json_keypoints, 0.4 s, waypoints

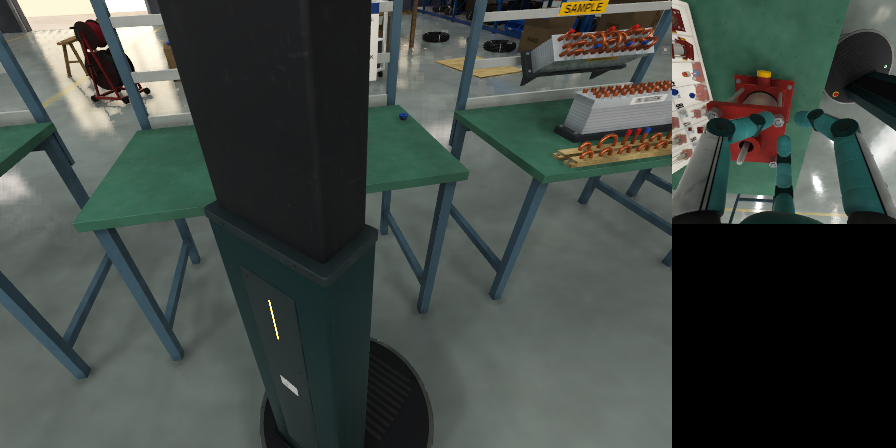R 341 427 1026, -1 0 -100, -90 -44 1, 29, tips 0 -23 152, 20 11 152, -19 11 153. Base. Camera -360 -289 1328, 61 50 -62, 62 -78 -3
{"arm": {"points": [341.8, 426.2, 1145.8, 362.3, 437.5, 1025.7, 318.8, 415.9, 1026.0], "thumb": [0.0, -22.6, 152.2], "index": [19.9, 11.5, 152.2], "middle": [-19.2, 11.1, 152.6]}, "base": [0.0, 0.0, 0.000]}

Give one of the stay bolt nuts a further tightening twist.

{"arm": {"points": [339.5, 440.4, 1131.8, 358.2, 448.5, 1011.1, 314.2, 428.6, 1012.6], "thumb": [0.0, -23.1, 152.2], "index": [18.9, 11.0, 152.1], "middle": [-20.0, 11.4, 152.5]}, "base": [-0.1, 0.0, -0.001]}
